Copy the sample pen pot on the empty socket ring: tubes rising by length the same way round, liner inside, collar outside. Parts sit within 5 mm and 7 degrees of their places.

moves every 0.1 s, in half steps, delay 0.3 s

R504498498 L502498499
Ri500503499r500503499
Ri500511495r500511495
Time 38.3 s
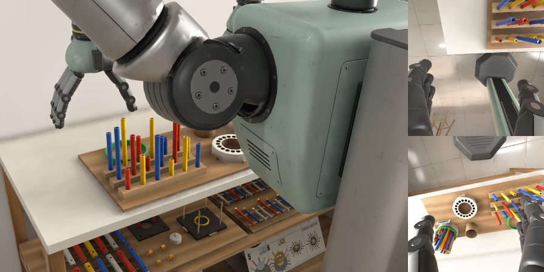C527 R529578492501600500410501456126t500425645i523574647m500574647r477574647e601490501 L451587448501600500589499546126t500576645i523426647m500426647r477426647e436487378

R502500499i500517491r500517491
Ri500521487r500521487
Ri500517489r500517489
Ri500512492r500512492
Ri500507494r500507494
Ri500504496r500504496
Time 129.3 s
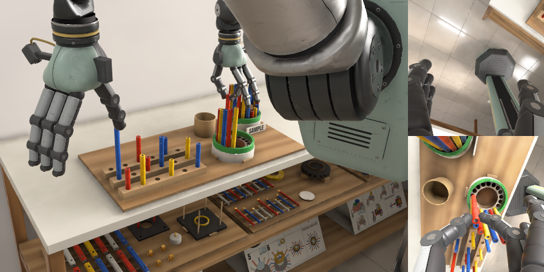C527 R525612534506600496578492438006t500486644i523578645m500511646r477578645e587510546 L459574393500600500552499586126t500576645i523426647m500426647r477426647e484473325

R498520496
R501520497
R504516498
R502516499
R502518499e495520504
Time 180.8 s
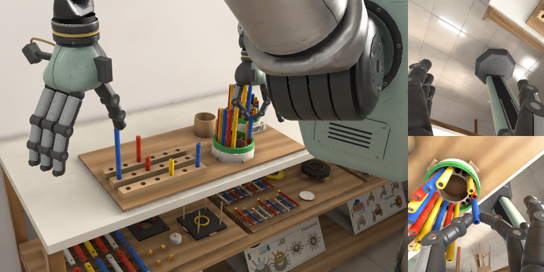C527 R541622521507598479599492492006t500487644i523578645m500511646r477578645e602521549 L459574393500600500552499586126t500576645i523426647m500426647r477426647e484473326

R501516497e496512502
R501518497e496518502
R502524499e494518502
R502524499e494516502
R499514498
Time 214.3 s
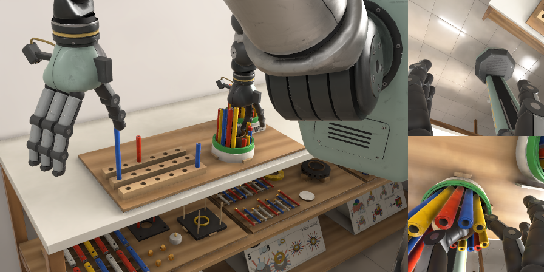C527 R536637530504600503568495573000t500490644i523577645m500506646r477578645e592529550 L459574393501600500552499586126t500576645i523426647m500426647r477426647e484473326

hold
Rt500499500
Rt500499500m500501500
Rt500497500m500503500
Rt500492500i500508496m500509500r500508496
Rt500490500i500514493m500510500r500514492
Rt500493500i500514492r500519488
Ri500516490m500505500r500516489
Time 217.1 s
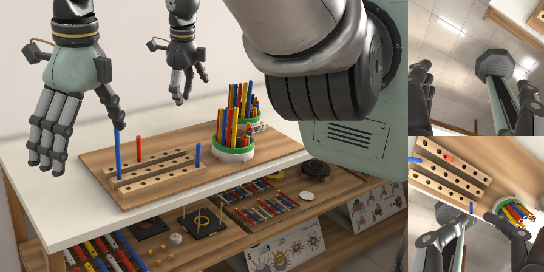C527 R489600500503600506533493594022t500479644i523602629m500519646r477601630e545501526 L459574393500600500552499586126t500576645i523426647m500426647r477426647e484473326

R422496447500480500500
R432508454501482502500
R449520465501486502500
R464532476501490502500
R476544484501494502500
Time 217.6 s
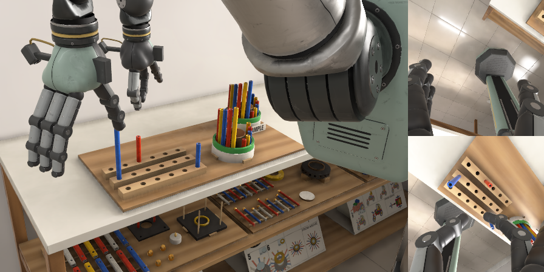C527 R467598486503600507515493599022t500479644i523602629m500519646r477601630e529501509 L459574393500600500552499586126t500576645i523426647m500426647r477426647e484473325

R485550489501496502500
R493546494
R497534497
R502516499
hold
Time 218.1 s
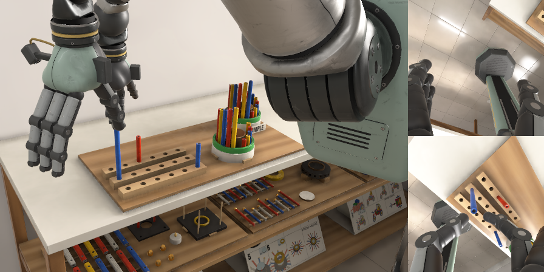C527 R456608479502600508506492599022t500479644i523602629m500519646r477601630e520508498 L459574393500600500552499586126t500576645i523426647m500426647r477426647e484473326

hold
R503498501
Rt500501500m500499500
Rt500504500m500495500
R505498502
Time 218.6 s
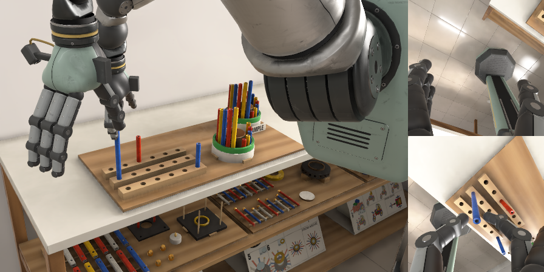C527 R455612479501600508506492599022t500479644i523602629m500519646r477601630e519511498 L459574393501600501552499586126t500576645i523426647m500426647r477426647e484473325

Rm500495500
Rt500504500m500495500
Rt500504500m500496500
hold
Rt500501500m500498499
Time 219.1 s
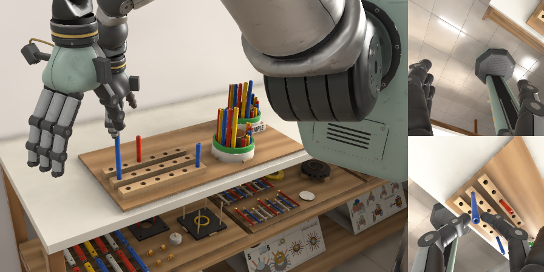C527 R456612479501600508506492599013t500483644i523602629m500514646r477601630e519511498 L459574393501600501551499586126t500576645i523426647m500426647r477426647e484473325

R504494500t500503498i500498502m500492496r500499500
R506474500t500507497i500494505m500486494r500496503
R510450503t500509496m500485493r500493505
R520436507i500494505m500486494r500494505
R536432514500498500500i500494505r500496503
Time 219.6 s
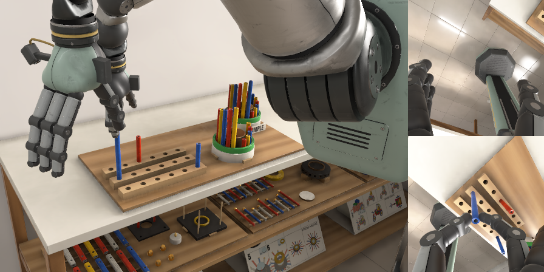C527 R456611479501600508506492599008t500485644i523602630m500511646r477600632e519511498 L459574393501600501552499586126t500576645i523426647m500426647r477426647e484473325

R557438522i500493505
R573448531500498500500t500509497i500493505r500499501
R586454536499496498500e565450554
R593458538i500494504r500499501e573444546
R596460539499498498500e578456548
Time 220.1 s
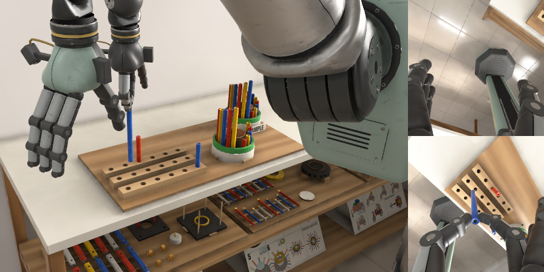C527 R465595483501600508505492600006t500486644i523592638m500510645r477590639e527500504 L459574393501600501552499586126t500576645i523426647m500426647r477426647e484473325

R598462538500496500500e584468552
R596460539
R596460541499498498500i500500499
R596462541499498498500
R596462539499496498500t500509496i500499500e600468522
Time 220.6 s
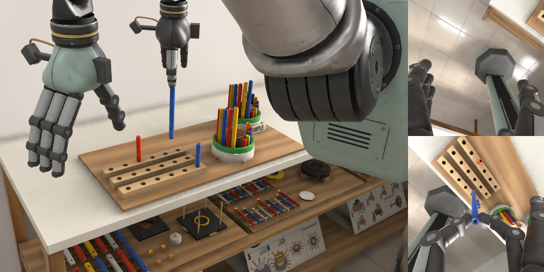C527 R490584493500600508502492600006t500486644i523585642m500510646r477589640e548488520 L459574393501600501552499586126t500576645i523426647m500426647r477426647e484473325

R596460539i500496502e603468514
R592460536501498497500i500494503e598488518
R582468531501498497500e586502519
R567478527e571506516
R555492523499498498500
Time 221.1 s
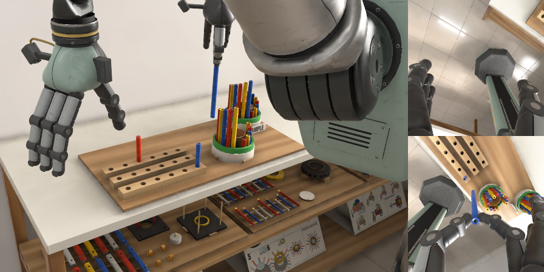C527 R516574503500600507500493600006t500486644i523583643m500510646r477589640e576481529 L459574393501600501552499586126t500576645i523426647m500426647r477426647e484473325

R544506519
R531520513
R523534508
R514556503
R506574500
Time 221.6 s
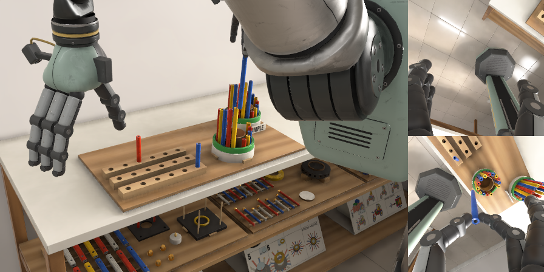C527 R531572509500600506498494600006t500486644i523579645m500510646r477589640e596484534 L459574393501600500552499586126t500576645i523426647m500426647r477426647e483473326

R502578499e472528516
R502572499e473532518
R502556499e478532515
R504538498
R502516499
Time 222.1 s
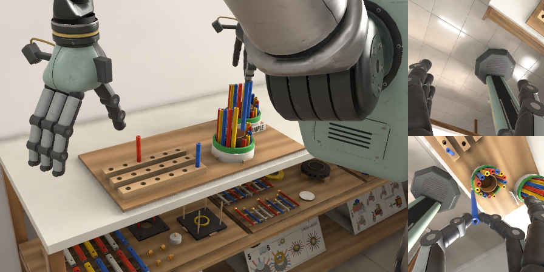C527 R534589510501600506498494600006t500486644i523579645m500510646r477589640e593492539 L459574393501600500552499586126t500576645i523426647m500426647r477426647e483473326

R501504497
hold
hold
R498502512
R494508522
R496518517
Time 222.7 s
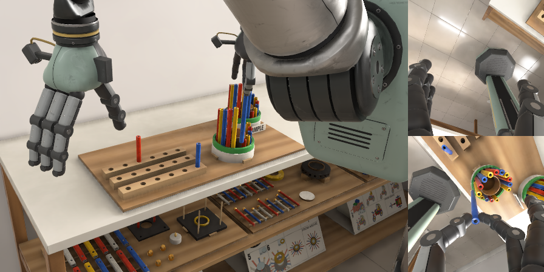C527 R534597510501600507498493600006t500486644i523579645m500510646r477589640e590497541 L459574393500600500552499586126t500576645i523426647m500426647r477426647e484473326

R502526504
R502528499
R501526497
R501520497
R502516499
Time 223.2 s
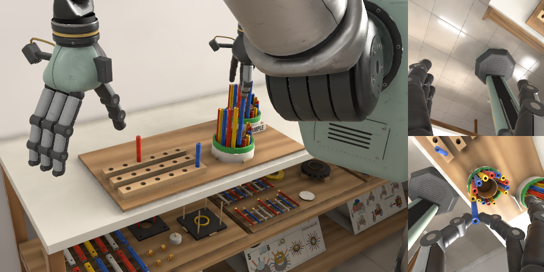C527 R533601513501600506498494600006t500486644i523579645m500510646r477589640e590499542 L459574393501600500552499586126t500576645i523426647m500426647r477426647e484473326

R502516499501500502500
R502520499
R504524498
R502524499
R501514497
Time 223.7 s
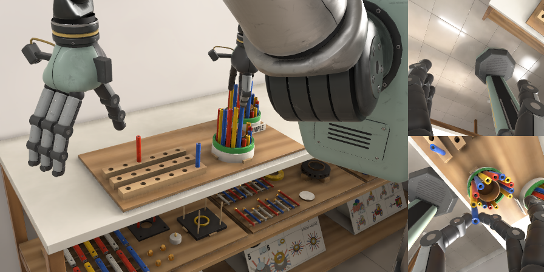C527 R533607513501600507498493600006t500486644i523579645m500510646r477589640e587502543 L459574393501600500552499586126t500576645i523426647m500426647r477426647e484473326

R501504497
hold
R502500499
hold
hold
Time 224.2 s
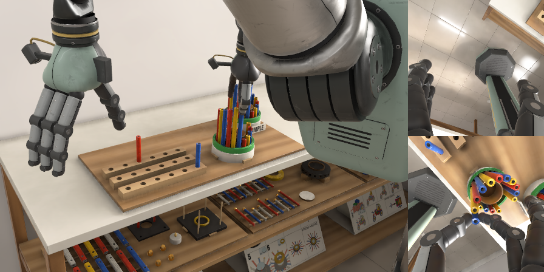C527 R533611513501600507498493600006t500486644i523579645m500510646r477589640e585505544 L459574393500600500552499586126t500576645i523426647m500426647r477426647e484473326

Rt500505498m500493498
Rt500499500m500499500
Rm500501500
Rt500499500
Rt500499500m500501500
Rt500499500
Rt500495500m500504500
hold
Rt500497500i500504498m500504500r500502498
Ri500513492m500503500r500507495
R502488499i500514492m500503500r500510492
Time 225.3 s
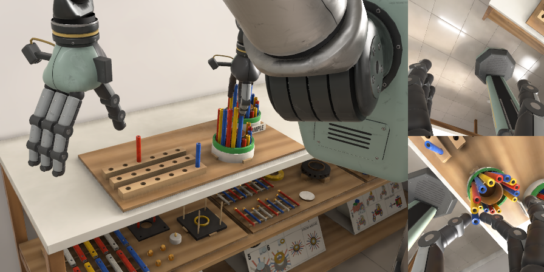C527 R533612513501600507498493600013t500482644i523579645m500514646r477589640e585505544 L459574393501600500552499586126t500576645i523426647m500426647r477426647e484473326

R499472498t500499500i500513492r500510493
R492466497t500499501i500511493
R480472493500502500500i500510492
R464484491500504500500r500504496
R452500489500506500500
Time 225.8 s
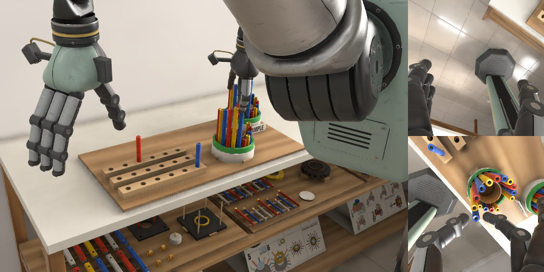C527 R532608513500600507498493600020t500480644i523593636m500518646r477598634e586504544 L459574393501600500552499586126t500576645i523426647m500426647r477426647e484473326

R438512486499506498500i500504496
R420520483500508500500i500504496
R409522479500510500500
R407524477500512500500
R407524477501512502500
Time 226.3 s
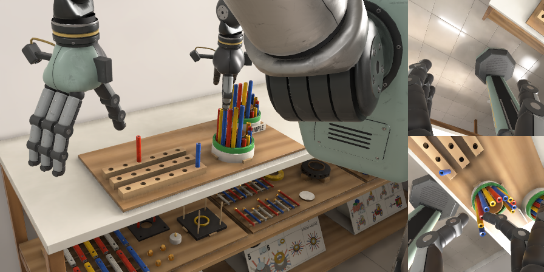C527 R519607511502600507502493600021t500479645i523598633m500519646r477602629e575501541 L459574393500600500552499586126t500576645i523426647m500426647r477426647e484473326

R405524478501510502500i500504496
R406522480501510502500
R406522482501512502500
R410522480499510503500
R422520482501508502500i500504496
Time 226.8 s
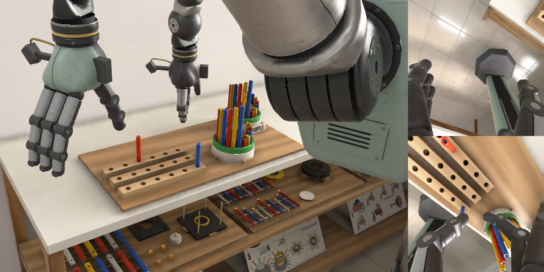C527 R492614505503600507513492599021t500479645i523598633m500519646r477602629e550505531 L459574393500600500552499586126t500576645i523426647m500426647r477426647e484473325

R438520486501508502500
R455518490501506502500
R467522494501504502500
R479530496i500504496
R488534498
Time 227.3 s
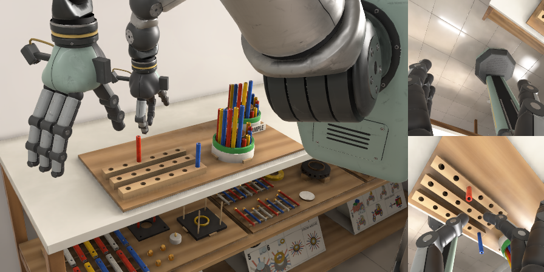C527 R469621501503600507522492597021t500479645i523597634m500519646r477602629e530514516 L459574393501600500552499586126t500576645i523426647m500426647r477426647e484473325

R496530502
R503520501
Ri500504497
hold
hold
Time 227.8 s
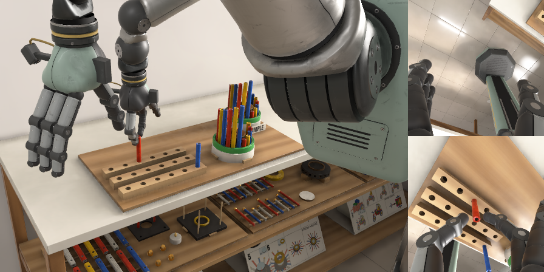C527 R465629501503600508523492597021t500479645i523597634m500519646r477602629e526520513 L459574393501600500552499586126t500576645i523426647m500426647r477426647e484473325

Ri500504496
hold
Ri500504497
R503500503
hold
Ri500501499
hold
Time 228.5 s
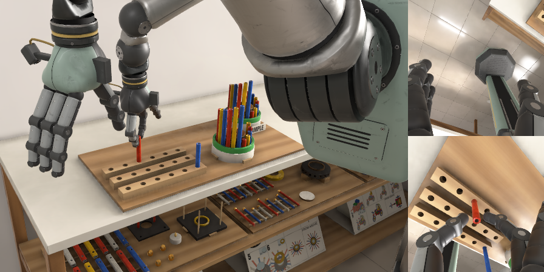C527 R466629500503600508523492597021t500479645i523599632m500519646r477602629e526520513 L459574393501600501552499586126t500576645i523426647m500426647r477426647e484473325

hold
Rt500504500m500497501
Rt500505500m500496501
R504498498t500506500m500496500
Rt500505500m500494500
Rt500502499m500496499
R503498501t500505498i500498502m500491497r500498502
Rt500502499i500500499m500497499r500501500
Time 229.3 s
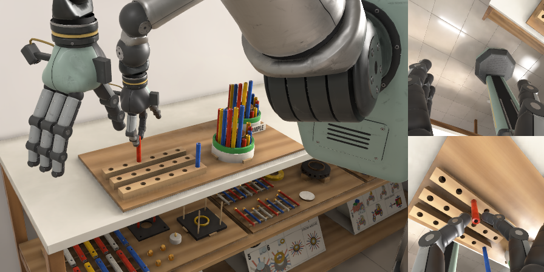C527 R466629501503600508523492597014t500483645i523602629m500516647r477602629e526520513 L459574393501600501552499586126t500576645i523426647m500426647r477426647e484473325

Rt500506498i500498502m500492497r500498502
Rt500510497i500495504m500487495r500494505
Rt500511496i500494505m500484493
R504486500i500493506r500494505
R505464502i500494505r500494505
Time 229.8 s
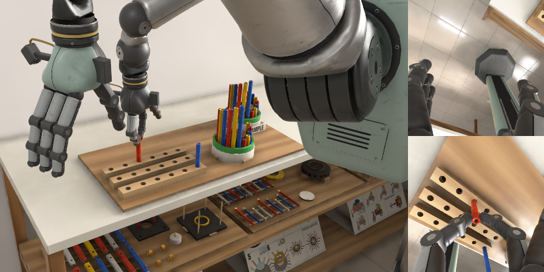C527 R466629501503600508523492597008t500486644i523600632m500512646r477602630e526520513 L459574393501600501552499586126t500576645i523426647m500426647r477426647e484473325

R514440507i500494504m500485494r500493505
R527420513t500509497i500496503m500486494r500493505
R541414522500502500500e544440528
R560424530t500508497i500496502r500494503e556444536
R573438537i500499501m500487495r500496502e568454546
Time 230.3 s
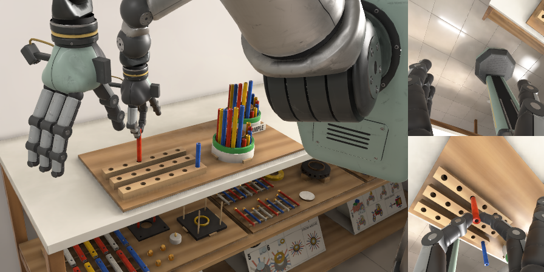C527 R467622501503600508523492597006t500487644i523591638m500512646r477593637e528516515 L459574393501600501552499586126t500576645i523426647m500426647r477426647e484473325

R583452544i500499500m500488495r500496502e574466550
R586462547499502498500t500507497i500498501r500495503e581474551
R588468546e581480545
R591470547499502498500i500496502m500489495e586484541
R590470546i500496502e589488537
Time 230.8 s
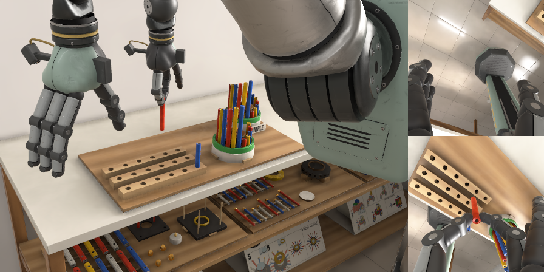C527 R483603509502600508524492597006t500487645i523588640m500512646r477585642e546502526 L459574393501600501552499586126t500576645i523426647m500426647r477426647e484473325

R590468546e592492534
R588468546500502500500i500496502e591494528
R588472546m500488495r500500499
R585476545
R577486540501502497500i500498501
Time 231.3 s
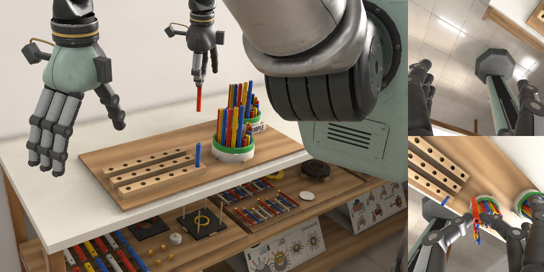C527 R507595522502600507525493597007t500487645i523583643m500512646r477581645e571497538 L459574393501600501552499586126t500576645i523426647m500426647r477426647e484473325

R565498532r500498501
R552510526
R538522519i500499500
R530538516
R526556511e512526508
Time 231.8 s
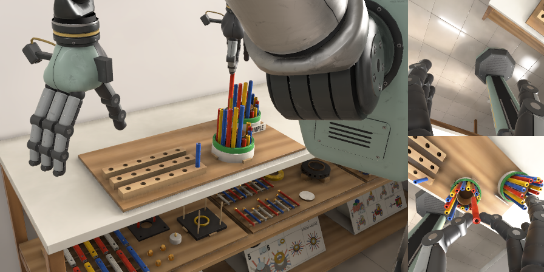C527 R528591533502600507526493596007t500487645i523580645m500512646r477580644e595501543 L459574393501600500551499586126t500576645i523426647m500426647r477426647e483473325

R518566508i500499500e503524507
R510566503
R504558498
R501542497
R501524497
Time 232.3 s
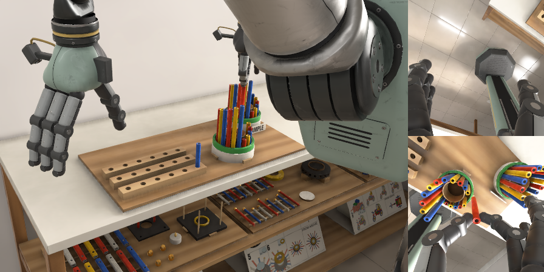C527 R536605537503600506526493596007t500487645i523578645m500512646r477578645e601509546 L459574393500600500552499586126t500576645i523426647m500426647r477426647e484473326

R501508497
hold
R502498499
hold
R499500492
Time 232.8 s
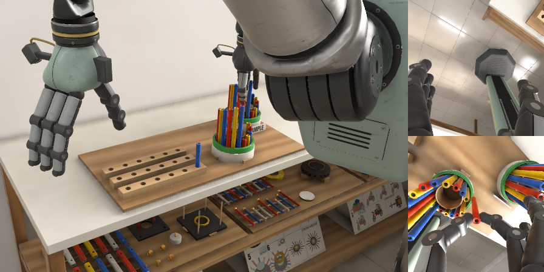C527 R536613537503600507526493596007t500487645i523578645m500512646r477578645e599512547 L459574393500600500552499586126t500576645i523426647m500426647r477426647e484473326

R495506478
R497514476
R498520486
R500524496
R502526499e494526507
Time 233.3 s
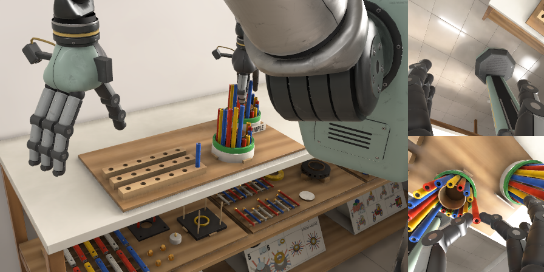C527 R536614535503600507526493596007t500487645i523578645m500512646r477578645e598512547 L459574393500600500552499586126t500576645i523426647m500426647r477426647e484473326

R502524499
R502520499
R502516499
R501516497
R501520497e495522504
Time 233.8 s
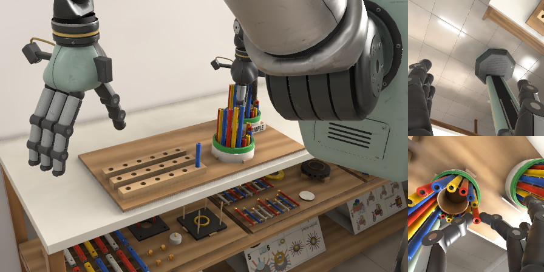C527 R536621534503600507526493596007t500487645i523578645m500512646r477578645e595516548 L459574393500600500552499586126t500576645i523426647m500426647r477426647e484473326

R502526499e498528505
R502522499
hold
hold
R502498499
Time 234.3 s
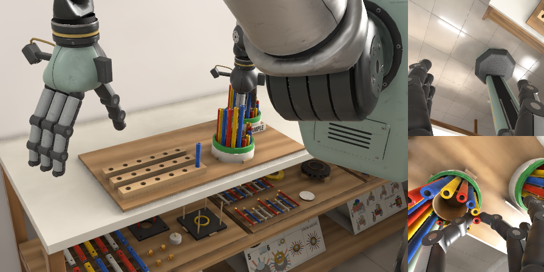C527 R536627534503600507526493596007t500487645i523578645m500512646r477578645e594521549 L459574393501600500552499586126t500576645i523426647m500426647r477426647e484473326

hold
Rt500496499m500503500
hold
hold
Rt500496499m500503500
